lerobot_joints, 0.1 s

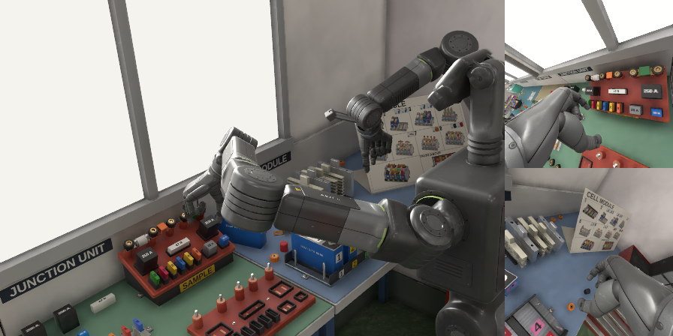R joints 136 25 -121 114 104 -98 148, 404 -173 1064, 0 1 -100, 28 -96 -1, 25, tips 15 19 124, 15 74 125, 6 43 74, -10 40 66, -22 39 59. L joints 129 50 -122 99 75 -81 86, 538 339 1070, -1 0 -100, -76 -65 0, 37, tips 15 -11 124, 15 -82 125, 6 -43 74, -10 -41 66, -21 -39 59. Torso joints 284. Base. Camera -412 1020 1724, 68 -61 -41, -69 -72 -8
{"right_j1.pos": 135.9, "right_j2.pos": 24.9, "right_j3.pos": -121.2, "right_j4.pos": 114.0, "right_j5.pos": 103.5, "right_j6.pos": -98.5, "right_j7.pos": 147.6, "right_grip.pos": 26, "right_thumb_x.pos": 15.3, "right_thumb_y.pos": 19.2, "right_thumb_z.pos": 124.3, "right_index_x.pos": 15.3, "right_index_y.pos": 74.2, "right_index_z.pos": 125.3, "right_middle_x.pos": 6.2, "right_middle_y.pos": 43.5, "right_middle_z.pos": 73.9, "right_ring_x.pos": -10.1, "right_ring_y.pos": 40.2, "right_ring_z.pos": 66.0, "right_little_x.pos": -21.5, "right_little_y.pos": 39.3, "right_little_z.pos": 59.1, "left_j1.pos": 129.5, "left_j2.pos": 50.2, "left_j3.pos": -122.1, "left_j4.pos": 98.6, "left_j5.pos": 75.0, "left_j6.pos": -80.9, "left_j7.pos": 86.2, "left_grip.pos": 38, "left_thumb_x.pos": 14.7, "left_thumb_y.pos": -11.1, "left_thumb_z.pos": 124.0, "left_index_x.pos": 15.3, "left_index_y.pos": -82.0, "left_index_z.pos": 125.5, "left_middle_x.pos": 6.2, "left_middle_y.pos": -43.4, "left_middle_z.pos": 74.2, "left_ring_x.pos": -10.0, "left_ring_y.pos": -40.5, "left_ring_z.pos": 65.9, "left_little_x.pos": -21.2, "left_little_y.pos": -38.7, "left_little_z.pos": 59.2, "t1.pos": 283.9, "forward.pos": 0.0, "left.pos": 0.0, "turn_left.pos": 0.0}

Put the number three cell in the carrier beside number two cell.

{"right_j1.pos": 137.3, "right_j2.pos": 32.4, "right_j3.pos": -124.3, "right_j4.pos": 117.8, "right_j5.pos": 97.6, "right_j6.pos": -97.7, "right_j7.pos": 141.6, "right_grip.pos": 26, "right_thumb_x.pos": 15.1, "right_thumb_y.pos": 19.3, "right_thumb_z.pos": 123.9, "right_index_x.pos": 15.3, "right_index_y.pos": 74.0, "right_index_z.pos": 125.3, "right_middle_x.pos": 6.2, "right_middle_y.pos": 43.6, "right_middle_z.pos": 74.1, "right_ring_x.pos": -10.2, "right_ring_y.pos": 39.9, "right_ring_z.pos": 65.4, "right_little_x.pos": -21.3, "right_little_y.pos": 39.4, "right_little_z.pos": 59.1, "left_j1.pos": 128.2, "left_j2.pos": 50.3, "left_j3.pos": -120.7, "left_j4.pos": 98.3, "left_j5.pos": 75.3, "left_j6.pos": -75.2, "left_j7.pos": 77.5, "left_grip.pos": 38, "left_thumb_x.pos": 14.9, "left_thumb_y.pos": -11.0, "left_thumb_z.pos": 124.0, "left_index_x.pos": 15.3, "left_index_y.pos": -82.1, "left_index_z.pos": 125.5, "left_middle_x.pos": 6.2, "left_middle_y.pos": -43.3, "left_middle_z.pos": 73.7, "left_ring_x.pos": -9.8, "left_ring_y.pos": -40.2, "left_ring_z.pos": 65.4, "left_little_x.pos": -20.8, "left_little_y.pos": -38.8, "left_little_z.pos": 59.4, "t1.pos": 282.9, "forward.pos": -0.1, "left.pos": 0.0, "turn_left.pos": 0.0}
